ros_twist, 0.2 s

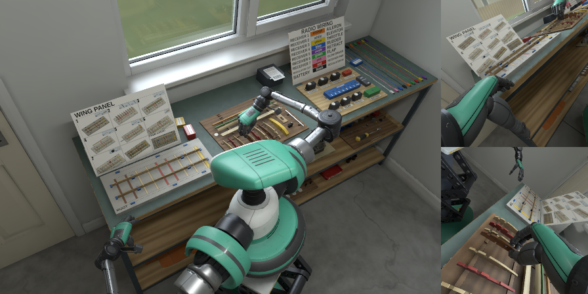R 329 -475 921, 2 8 -100, 38 92 8, 0, tips 15 41 124, 24 55 125, 6 55 125, -10 41 58, -21 40 53. L 423 205 873, -4 -36 -93, -62 74 -26, 96, tips 15 12 123, 21 -106 124, 4 -106 125, -13 -107 122, -28 -104 102. Base. Camera -156 567 2106, 34 -57 -75, -84 -55 4

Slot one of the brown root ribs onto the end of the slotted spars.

right_twist: {linear: {x: 0.030, y: 0.058, z: 0.024}, angular: {x: 0.00, y: 0.00, z: 0.00}}
right_gripper: {position: 0.000}
right_thumb: {thumb_x: 0.000, thumb_y: 0.000, thumb_z: 0.000}
right_index: {index_x: 0.000, index_y: 0.000, index_z: 0.000}
right_middle: {middle_x: 0.000, middle_y: 0.000, middle_z: 0.000}
right_ring: {ring_x: -0.005, ring_y: 0.006, ring_z: -0.005}
right_little: {little_x: -0.001, little_y: 0.004, little_z: -0.009}
left_twist: {linear: {x: 0.000, y: 0.000, z: 0.000}, angular: {x: 0.00, y: 0.00, z: 0.00}}
left_gripper: {position: 0.096}
left_thumb: {thumb_x: 0.000, thumb_y: 0.000, thumb_z: 0.000}
left_index: {index_x: 0.000, index_y: 0.000, index_z: 0.000}
left_middle: {middle_x: 0.000, middle_y: 0.000, middle_z: 0.000}
left_ring: {ring_x: 0.000, ring_y: 0.000, ring_z: 0.000}
left_little: {little_x: 0.000, little_y: 0.000, little_z: 0.000}
cmd_vel: {linear: {x: 0.000, y: 0.000}, angular: {z: 0.00}}
